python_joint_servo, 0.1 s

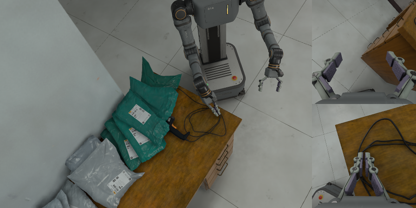R joints 20 -3 97 13 -79 157, 635 -137 790, 59 27 -76, 42 -91 0, 4. L joints 0 16 112 32 -64 -169, 567 199 771, 69 -32 -65, -7 -92 38, 106. Torso joints 595. Camera 1329 -263 2492, -44 -12 -89, 15 97 -21
right.servo_j([0.341, -0.059, 1.693, 0.224, -1.386, 2.738])
right.gripper.move(0.004)
left.servo_j([-0.006, 0.273, 1.961, 0.564, -1.116, -2.957])
left.gripper.move(0.106)
torso.move(0.595)

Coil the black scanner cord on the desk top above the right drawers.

right.servo_j([0.412, -0.050, 1.723, 0.231, -1.486, 2.765])
right.gripper.move(0.007)
left.servo_j([-0.006, 0.274, 1.961, 0.565, -1.115, -2.957])
